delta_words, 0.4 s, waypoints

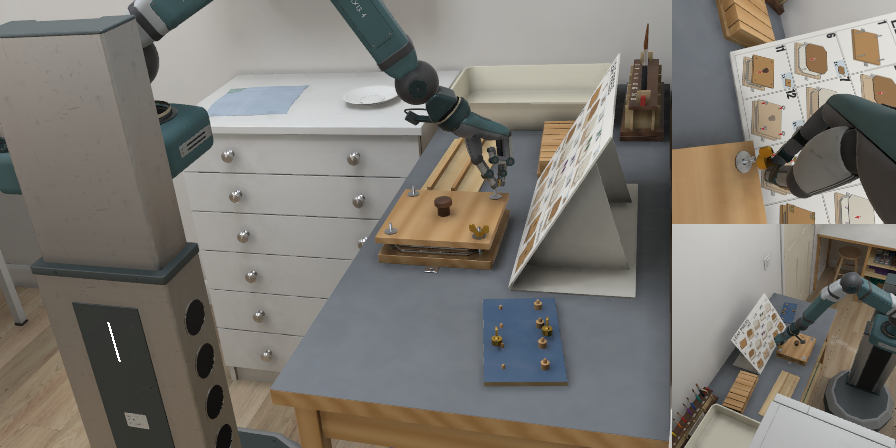R 219 618 1370, 14 95 -27, 94 -4 33, 0, tips 16 40 124, 16 53 125, 6 45 63. Base. Camera 711, -5 44 90, 99 12 0

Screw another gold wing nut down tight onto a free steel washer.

R right 4 up 2 near 13 cw 1 open 1t503513495i502487495m500500500 B500500500
